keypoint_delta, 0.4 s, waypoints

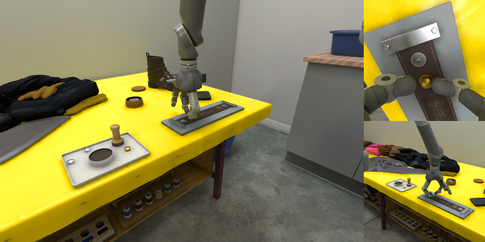R 21 301 671, 0 100 0, -29 0 96, 20, tips 0 -23 157, 30 114 165, 0 20 159, -30 114 165. Base. Camera 338, -1 44 90, 100 2 0

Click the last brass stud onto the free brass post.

R399487401490501493513501505t500500500i500511491m500501500r500511492 B500500500
